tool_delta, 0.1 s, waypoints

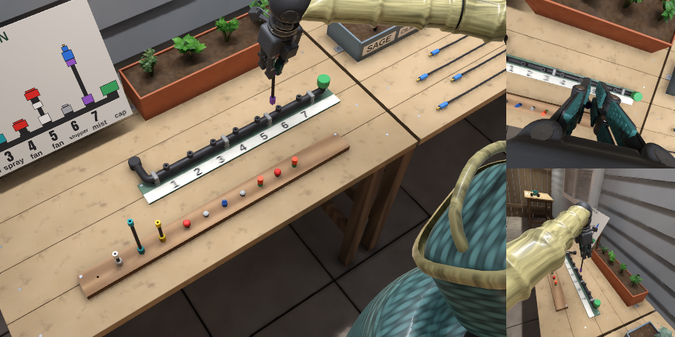R 37 923 932, -15 97 21, 83 1 55, 11. Camera 1159, 0 82 57, 100 0 0

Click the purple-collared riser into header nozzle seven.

R514583513499500500489
